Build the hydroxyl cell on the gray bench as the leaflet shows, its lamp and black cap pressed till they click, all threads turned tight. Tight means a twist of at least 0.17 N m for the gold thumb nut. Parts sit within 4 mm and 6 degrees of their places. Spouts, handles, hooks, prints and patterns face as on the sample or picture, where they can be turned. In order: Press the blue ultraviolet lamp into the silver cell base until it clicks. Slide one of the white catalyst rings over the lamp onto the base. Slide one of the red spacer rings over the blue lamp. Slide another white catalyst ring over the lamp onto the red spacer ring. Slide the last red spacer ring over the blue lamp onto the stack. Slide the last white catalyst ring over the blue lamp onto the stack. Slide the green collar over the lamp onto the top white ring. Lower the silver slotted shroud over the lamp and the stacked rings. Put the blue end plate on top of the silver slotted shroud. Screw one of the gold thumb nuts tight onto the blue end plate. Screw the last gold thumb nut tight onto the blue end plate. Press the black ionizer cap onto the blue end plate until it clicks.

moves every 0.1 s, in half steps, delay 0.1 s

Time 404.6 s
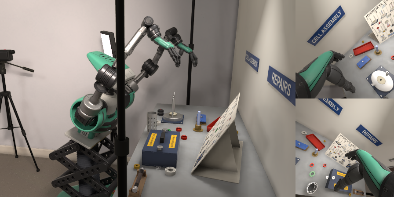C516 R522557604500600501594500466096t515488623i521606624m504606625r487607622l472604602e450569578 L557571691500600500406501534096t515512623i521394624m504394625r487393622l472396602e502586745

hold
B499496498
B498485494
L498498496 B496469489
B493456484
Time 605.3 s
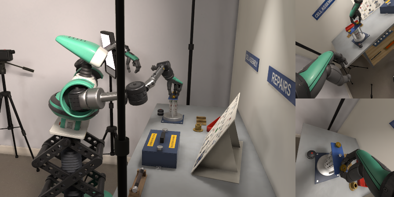C516 R537616665500600500581500559018t514530624i524562626m505563625r490543556l478542551e485587574 L471593745500600500406500533033t515477624i524429625m506429625r490460566l478461560e378588761

R501500497500528500500
hold
hold
R501500497500526500500e498482514
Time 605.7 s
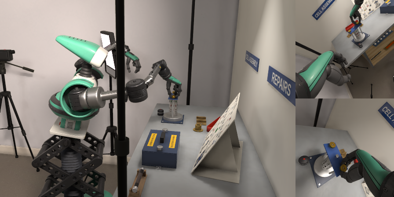C516 R537616665500600500590500544017t512530624i525561626m506563625r490543556l478542551e485586575 L471593745500600500406500533033t515477624i524429625m506429625r490460566l478461560e378588761

R501500497500552500500t508531488m500486494
R501498497500566500500
R501500497501568502500
R503500496500568500500t510531487m499485493
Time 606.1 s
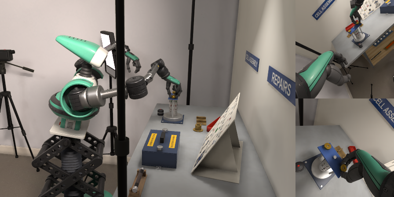C516 R537616665501600500598499518018t512530624i525561626m506564625r490543556l478542551e484582580 L471593745500600500406500533033t515477624i524429625m506429625r490460566l478461560e378588761

R501498497500564500500e493486556
R501498497500542500500t513531487
R500498500500518500500m500488495
hold
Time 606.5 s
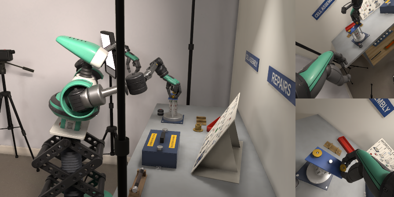C516 R537616665500600500597500477016t510530624i525562626m506561624r490543556l478542551e484580590 L471593745500600500406500533033t515477624i524429625m506429625r490460566l478461560e379589761

Rt515532487i495482493m500489495
hold
R501500502500512500500
R501500502500536500500
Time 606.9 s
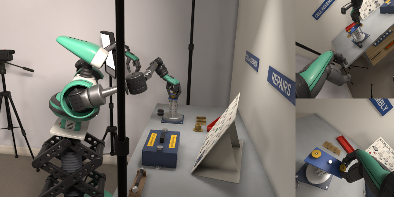C516 R537616665500600500597500475017t512529624i523563626m506561624r490543556l478542551e483580591 L471593744500600500406500533033t515477624i524429625m506429625r490460566l478461560e379589761

R501498502500554500500
R502498504500560500500t515533486
R501498502500548500500e485494558
R501500497500528500500
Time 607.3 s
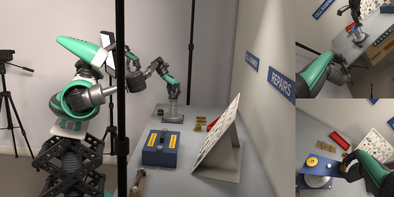C516 R537616665500600500586500448018t514529625i523562626m506562625r490543556l478542551e482580599 L471593745500600500406500533033t515477624i524429625m506429625r490460566l478461560e379589761

R501498497
hold
hold
R501500497500500500500t510526491i498486495m499490496
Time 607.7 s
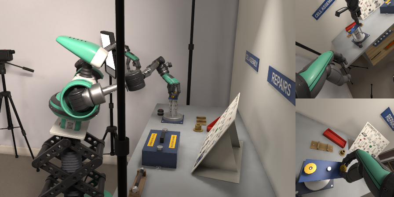C516 R537616665500600500579500439019t514529625i523562626m506563625r490543556l478542551e481579603 L471593745500600500406500533033t515477624i524429625m506429625r490460566l478461560e379589761

Rt503509498i499495499m500496499
Rt499500500i500501500m500501500
R502500499500500500500t499499500i500501500m500502500
R500500500500488500500t500499500i500502500m500503500
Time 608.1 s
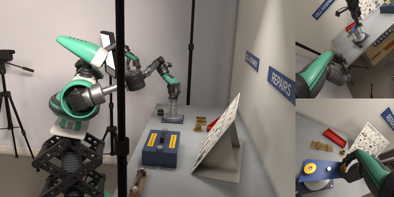C516 R537616665500600500579500439022t514526625i523563626m506563625r490543556l478542551e481579603 L471593745500600500406500533033t515477624i524429625m506429625r490460566l478461560e379589761

R497500499500470500500t500499500i500502500m500503500
R499500498500436500500t501496499i499506499m500506500r500499501l500499501
R499500498499404503500t501495499i500506499r500499502
R497500499499386503500t501498499r500498506l501498505e514514394
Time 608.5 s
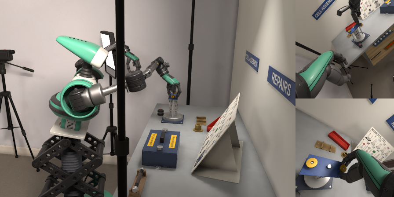C516 R537616665500600500594500465029t514524625i523567625m506568625r490542556l478541551e484580591 L471593745500600500406500533033t515477624i524429625m506429625r490460566l478461560e379589761

R497500499500382500500t501500500r500499504l501499504
R497498499502382499500l501498504
R498500501501382502500r500500502l500500504e503540437
R500500500501382502500t500501500
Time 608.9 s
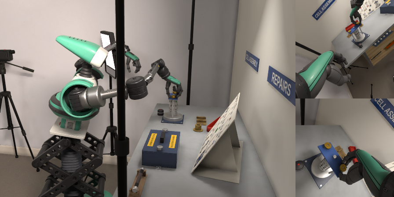C516 R537616665500600499590500544033t515522624i523571625m506570625r490541561l479539556e485586574 L471593744500600500406500533033t515477624i524429625m506429625r490460566l478461560e378588761

R501498502502388499500r500500502l501500502
R500500500502426499500r500500502l501500501
Rr500500502
R500500500r500500502
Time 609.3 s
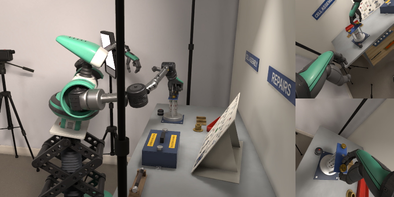C516 R537616665500600500546500589032t515523624i524571625m506571625r490541564l479539559e486592573 L471593745500600500406500533033t515477624i524429625m506429625r490460566l478461560e378588761

Rt500502500i500498500m500498500r500500502
Rt500505500i500496500m500496500
Rm500496500
Rt500504500i500496500m500496500
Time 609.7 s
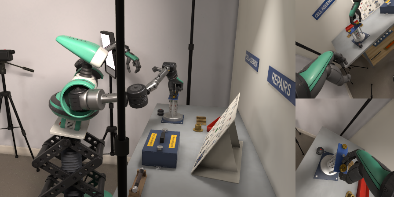C516 R537616665500600500546500589027t515526624i524568625m506568625r490541566l479539559e486592573 L471593745500600500406500533033t515477624i524429625m506429625r490460566l478461560e378588761

Rt500504500i500496500m500496500
Rt500499500i500496500m500496500
Rt500501500i500501500m500501500
Rt501512497i499495499m500496498r500500499l500500499
Rt502524492i499490497m500491496r500500497l500500497
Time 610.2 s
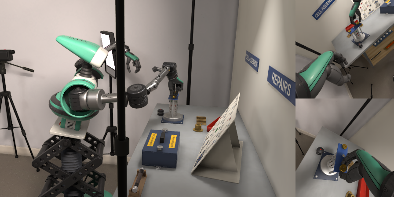C516 R537616665500600500546500589023t515527625i524565625m506565625r490541566l479539559e486592573 L471593745500600500406500533033t515477624i524429625m506429625r490460566l478461560e378588761

Rt503531488i498485495m499486494
Rt503529488r500500497
Rt503529488i497485494m499486494r500500497l501501498
Ri498485495l501501498
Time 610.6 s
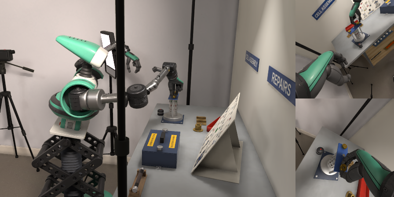C516 R537616665500600500546500589018t515531624i524564625m505563624r490540562l479539556e486592573 L471593744500600500406500533033t515477624i524429625m506429625r490460566l478461560e378588761

Rr500500497l501501498
Rl500500498
Rr500501497l500500498
hold
Rr500501498l500501498
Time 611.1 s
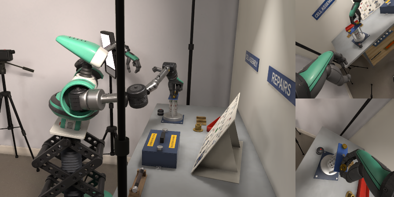C516 R537616665500600500546500589018t515531624i524564625m505563624r490541558l479540553e486592573 L471593744500600500406500533033t515477624i524429625m506429625r490460566l478461560e378588761

R500498500500514500500
R500498500500542500500
R500498500500564500500r500501499l500501499e495470494
R500498500502574499500
